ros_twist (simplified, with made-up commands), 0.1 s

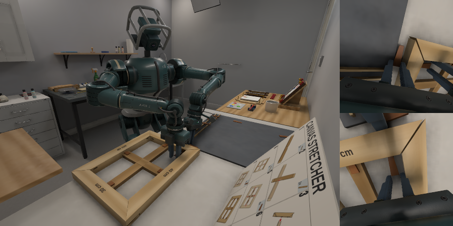R 531 -155 24, 0 0 -100, 95 32 0, 22. L 490 -40 26, 10 -28 -95, 31 -90 30, 18. Base. Camera 974 -489 422, -77 54 -35, 57 82 0

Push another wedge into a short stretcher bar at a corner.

right_twist: {linear: {x: 0.006, y: -0.008, z: -0.005}, angular: {x: 0.00, y: 0.00, z: 0.00}}
right_gripper: {position: 0.022}
left_twist: {linear: {x: 0.000, y: 0.000, z: 0.000}, angular: {x: 0.00, y: 0.00, z: 0.00}}
left_gripper: {position: 0.000}
cmd_vel: {linear: {x: 0.000, y: 0.000}, angular: {z: 0.00}}
